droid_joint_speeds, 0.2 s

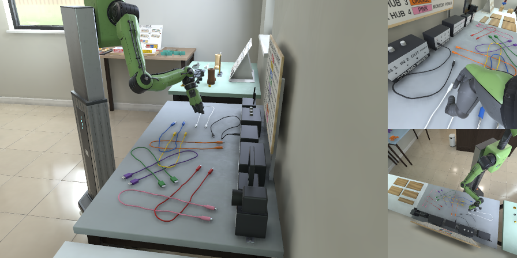R joints -12 30 109 -95 141, 364 -401 79, 46 0 -89, -53 -81 -27, 11, tips 17 28 106, 17 66 108, 6 43 74, -10 40 66. Torso joints 831. Base. Camera -604 -1612 663, 55 73 -41, 80 -60 0

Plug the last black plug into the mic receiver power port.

[0.04, 0.00, -0.06, -0.06, 0.06, 0.88, 0.000, 0.000, 0.000, 0.000, 0.000, 0.000, 0.000, 0.000, 0.000, 0.000, 0.000, 0.000, 0.000, 0.000, 0.000, 0.00]
